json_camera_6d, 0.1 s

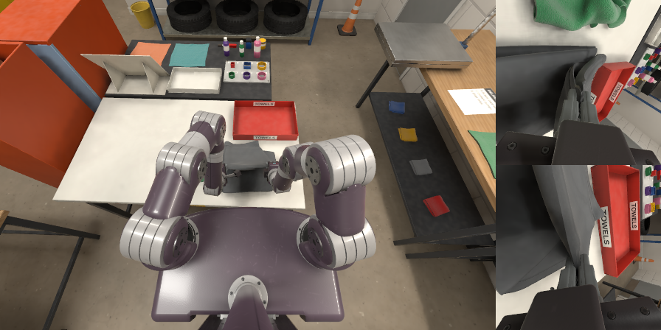R 105 4 987, -12 -33 94, 0 -94 -33, 8. L -116 14 981, 9 -32 94, -9 -95 -31, 7. Base. Head 0 63. Camera 1022, 0 -45 -89
{"right": {"position": [0.105, 0.004, 0.987], "rotation": [-0.993, 0.034, -0.113, 0.005, -0.945, -0.327], "gripper": 0.008}, "left": {"position": [-0.116, 0.014, 0.981], "rotation": [-0.992, 0.056, 0.109, -0.088, -0.946, -0.313], "gripper": 0.007}, "base": [0.000, 0.000, 0.000], "head": [0.000, 1.099]}

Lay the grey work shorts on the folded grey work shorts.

{"right": {"position": [0.104, 0.018, 0.992], "rotation": [-0.994, 0.038, -0.105, -0.001, -0.945, -0.326], "gripper": 0.005}, "left": {"position": [-0.117, 0.028, 0.986], "rotation": [-0.993, 0.061, 0.097, -0.088, -0.948, -0.305], "gripper": 0.004}, "base": [0.000, 0.000, 0.000], "head": [0.000, 1.099]}
